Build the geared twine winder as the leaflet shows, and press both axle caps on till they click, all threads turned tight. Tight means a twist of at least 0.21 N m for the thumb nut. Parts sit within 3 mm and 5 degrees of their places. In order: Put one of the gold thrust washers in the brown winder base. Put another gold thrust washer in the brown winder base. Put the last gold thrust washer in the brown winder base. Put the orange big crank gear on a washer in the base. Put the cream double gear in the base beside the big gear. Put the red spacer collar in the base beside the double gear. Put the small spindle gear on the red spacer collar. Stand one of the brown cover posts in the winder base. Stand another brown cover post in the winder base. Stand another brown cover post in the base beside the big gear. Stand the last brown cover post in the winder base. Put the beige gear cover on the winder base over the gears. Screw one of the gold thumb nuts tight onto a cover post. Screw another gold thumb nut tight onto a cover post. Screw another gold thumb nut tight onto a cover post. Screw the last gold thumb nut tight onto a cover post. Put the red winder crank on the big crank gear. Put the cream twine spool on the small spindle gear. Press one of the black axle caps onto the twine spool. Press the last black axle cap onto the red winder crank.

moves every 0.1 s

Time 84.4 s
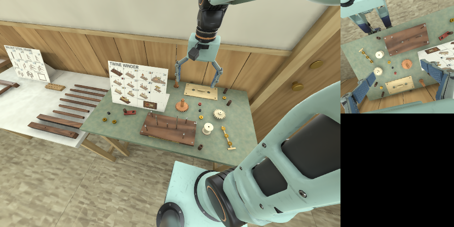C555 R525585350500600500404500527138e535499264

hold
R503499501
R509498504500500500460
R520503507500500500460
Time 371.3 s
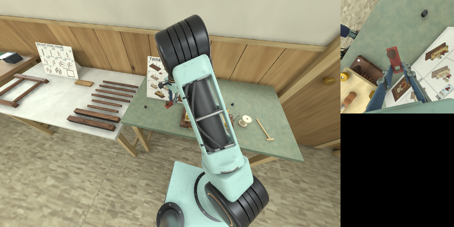C555 R504649381499600501427499568031e504530309

R527472483499449499500
R529474483499449499500
R531474483499448500500
R531477482499449500500
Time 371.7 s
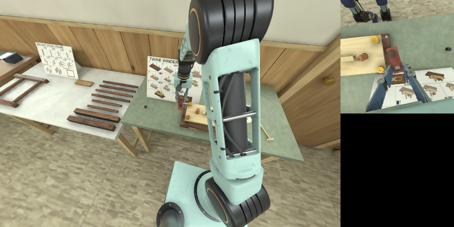C555 R517637373500600501400500497031e518518302

R532478481499448500500
R533480480499448500500
R534482480499449500500
R533485481500450500500
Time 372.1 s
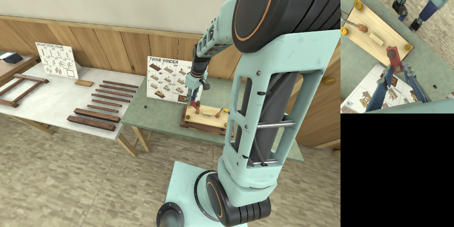C555 R531629364499600500431500427031e532509293

R531490482500454500500
R527497484499463499500
R521504488499473499500
R512508493499485500500
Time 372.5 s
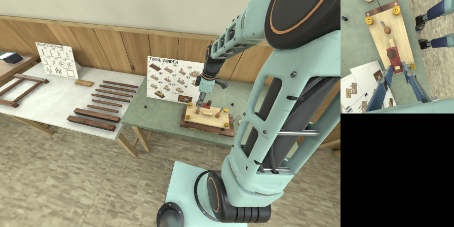C555 R542628358500600500475500403031e539506287

R506510496
R502508499
R500504500
hold
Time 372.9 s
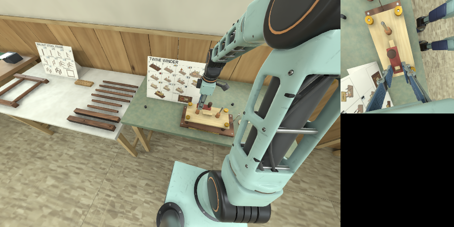C555 R543631358500600499476499403031e539507289

R500501500
hold
hold
hold
R500506500501499499500
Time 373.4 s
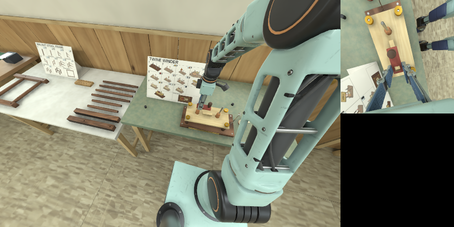C555 R543631358500600500476499403031e540507289

R500511500
R500514500e496503508
R500514500
R500512501
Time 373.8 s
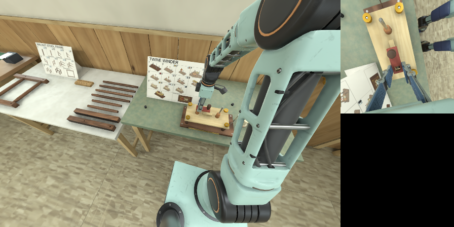C555 R543637358500600500477500403031e538509292

R500511500
R500509500
R500508500
R500505500
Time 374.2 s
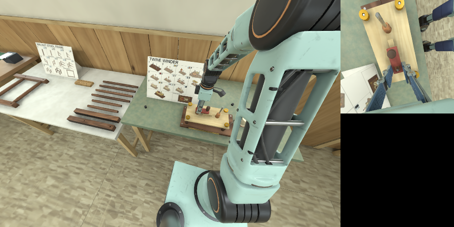C555 R543641358500600500477500403031e539510295

hold
hold
R500501500500500500511
hold
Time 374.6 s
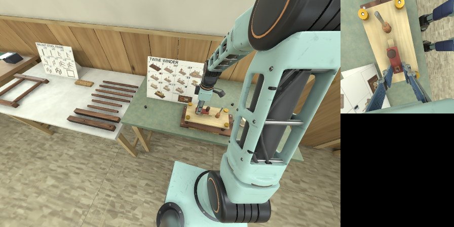C555 R543642358500600500477500403034e539510295

hold
hold
R500495500
R500488500
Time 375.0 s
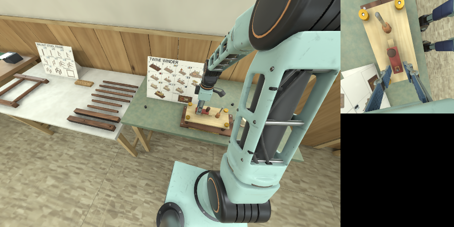C555 R543641358500600500477500403042e539510294

R502481500500501500500
R506477499500503500500
R517476498500510500535
R531476497500519500500
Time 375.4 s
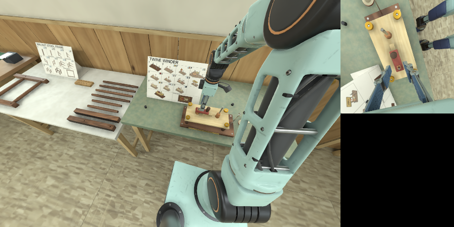C555 R548631357500600501467501406045e539507289

R542479496500525500500
R546482495500527500500
R546486495499527500500
R547489495500527500500
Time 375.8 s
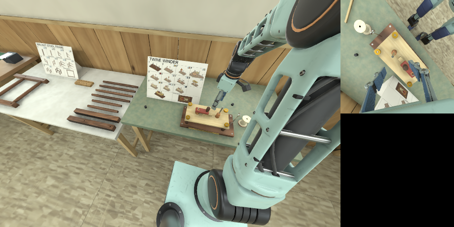C555 R568623355500600500432500427077e543505285

R548492495500527499500
R548493494500526499500
R548496495500526499500
R549500494500527500500
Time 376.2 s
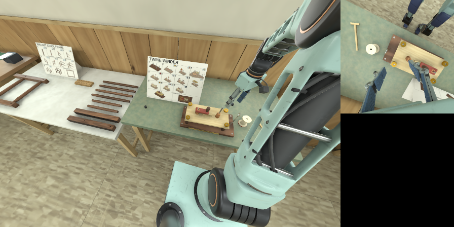C555 R589621353501600500408501460077e548507287

R548504494500527500500
R548508495500526499500e513512519
R545514496500526499500
R543521496500526499500
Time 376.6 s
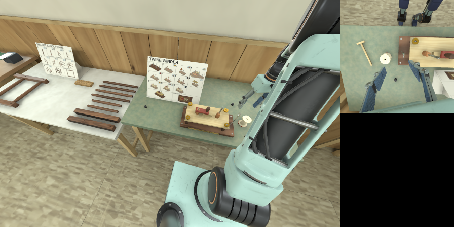C555 R610625350500600500400500500077e555512295

R540528495500527499500
R532535496500527499500
R522538498501524499500
R513538499501519499500
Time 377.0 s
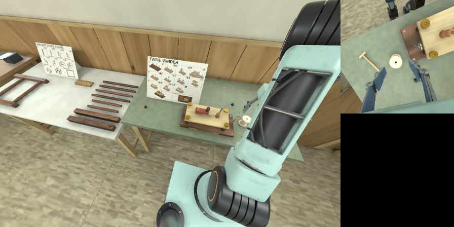C555 R623641349500600499407501537077e563521304

R507532499500512499500
R503521499500505499500
R500511500
hold
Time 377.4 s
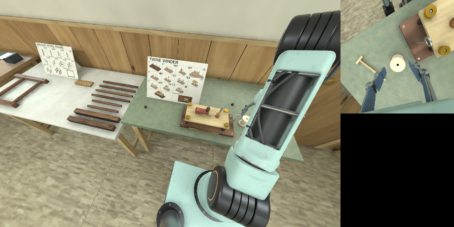C555 R624649349501600499410501544077e566526309

hold
hold
R500505500501499501500
R499510500
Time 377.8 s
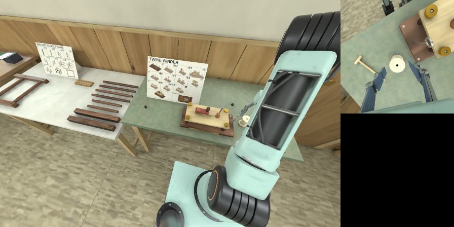C555 R624650349500600500410500544077e566526309

R499515500
R499517500
R500514500501500500500
R500509500
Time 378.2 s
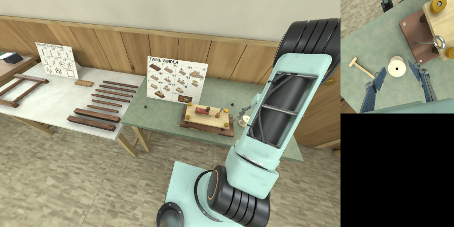C555 R623657349500600501410500543077e568529310

R500504500
R500502500
hold
R500500500500500500460
R500500500500500500460
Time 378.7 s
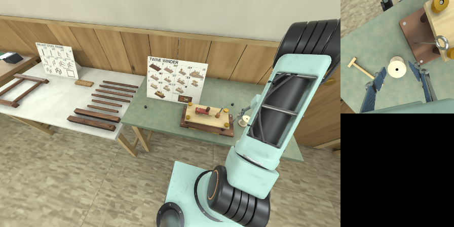C555 R623658349500600501410500543077e569530311

R500500500500500500460
R500500500500500500460
R500500500500500500460
R500500500500500500490
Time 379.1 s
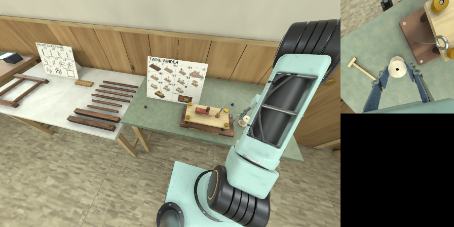C555 R623658349500600501410500543053e569530311

R500500500500500500490
R500500500500500500490
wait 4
R500493500
R500485500
R499472500
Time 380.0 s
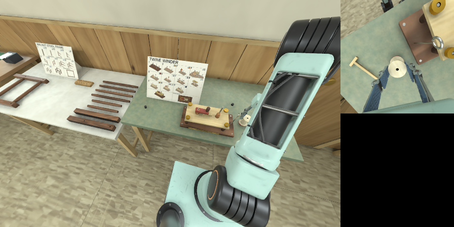C555 R623655349500600501410500543053e568528310

R496461500e485483489
R492455500
R488454500
R484454500
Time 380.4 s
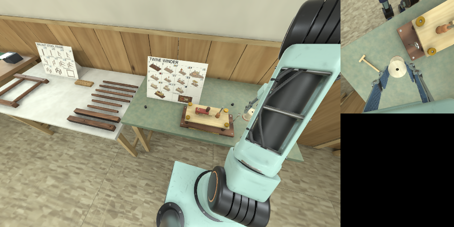C555 R620636349501600501410500543053e561519303

R479455501499501501500
R474458501
R470461501
R465465501
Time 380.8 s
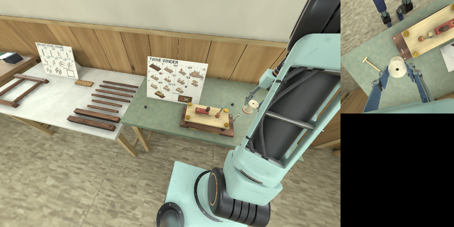C555 R609617349500600501410500544053e552510293

R462468501
R458473501
R456478502500501500500
R454485502
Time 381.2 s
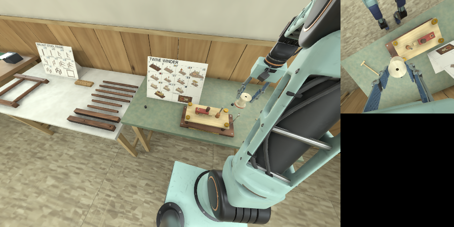C555 R591605350501600501411500545053e544504282

R455493502
R463504501
R472512501
R485513501
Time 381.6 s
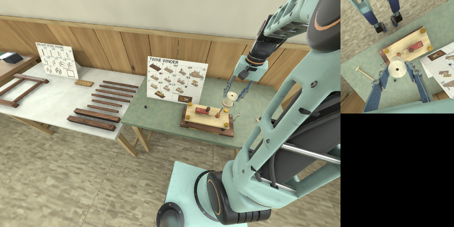C555 R575606350501600501411500545053e540502276

R494511500
R499506500500500501500
R500503500
R500502501
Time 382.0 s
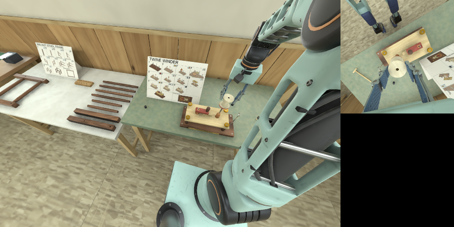C555 R573609350500600501411500545053e540502277

hold
hold
hold
R500503499500503500500
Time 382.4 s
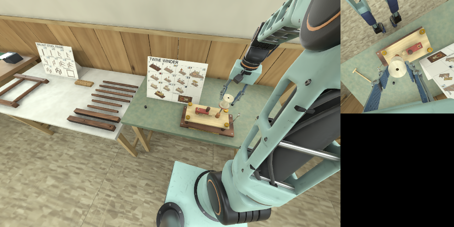C555 R573609350500600501411500546053e540502278

R500506499500506500500
R500508500500505500500
R500509500
R500513500500501500500
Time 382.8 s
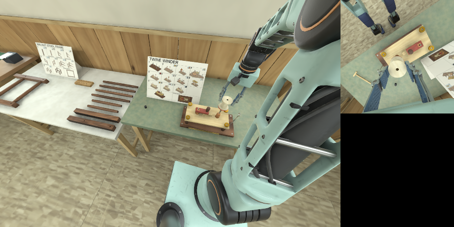C555 R573613350500600501414500551053e540503279

R500517500
R500525500
R500529500
R500525500
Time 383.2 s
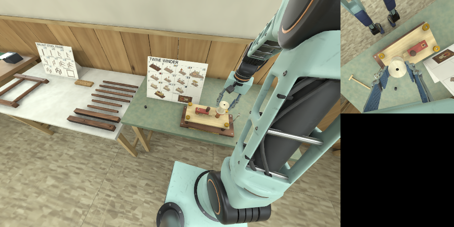C555 R573624350500600500414500551053e540505284

R500517500e497504509
R500512499
R500508500
R500503500
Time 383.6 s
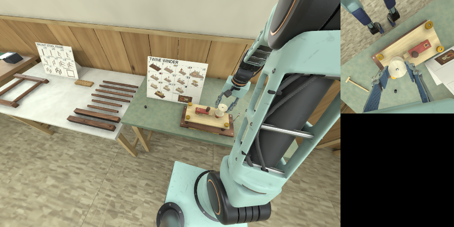C555 R573629350500600501414500551053e539507288

hold
hold
R500503500
R500506500
R500508500
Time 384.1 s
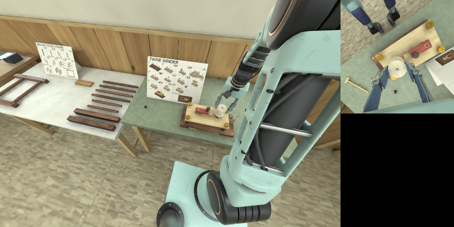C555 R573631350500600501414500551053e539507289

R500505500
R500502500
hold
hold
R500500500500500500512
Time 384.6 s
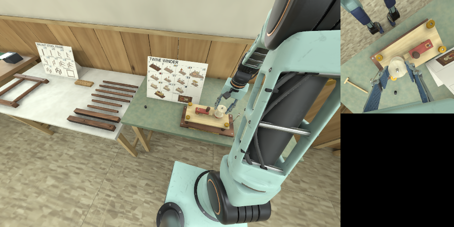C555 R573632350500600501414500551053e539507290

hold
hold
hold
R500499500
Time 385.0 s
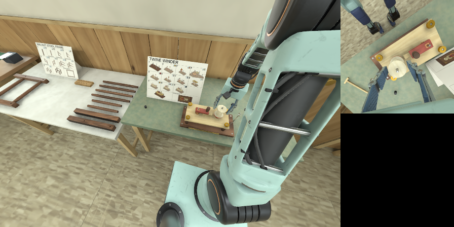C555 R573632350500600501414500551065e539507290

R500492500
R500485500
R501480500
R503479502500500500474
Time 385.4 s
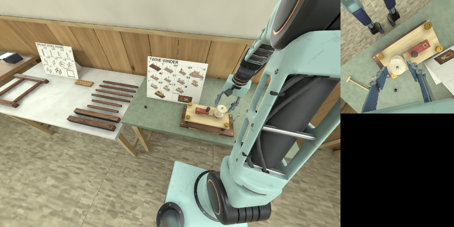C555 R573626350500600501414500551065e539506286

R511486510
R521495519500499500500
R531505527
R536511532500498500500
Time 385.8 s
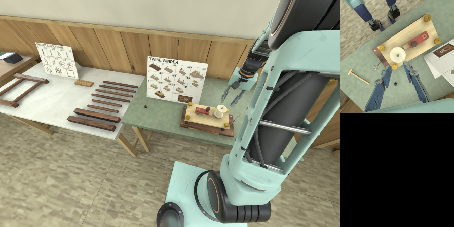C555 R582623358500600501414499550040e542509293

R538515533
R539518534500498500500
R537522533
R536525532501499499500
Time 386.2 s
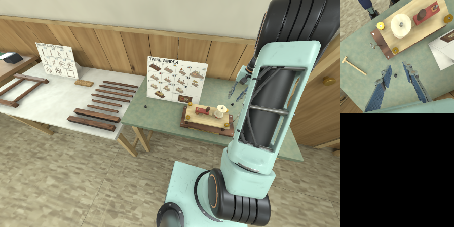C555 R598631372499600499412500548039e552522309

R534527530501498499500
R533530529
R531535527502498499500
R527538524
